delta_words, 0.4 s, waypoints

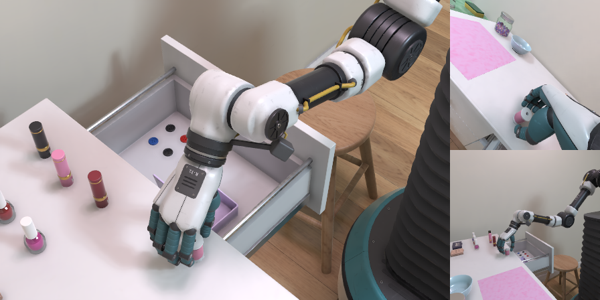R -60 837 515, -3 100 -6, -48 -7 -88, 40, tips 15 20 124, 21 74 125, 4 74 125, -12 75 122, -27 77 109. Camera 1669, -2 77 64, 100 2 0

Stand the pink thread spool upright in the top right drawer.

R down 2 close 17t500509500i500491500m500490500r500491500l500491500
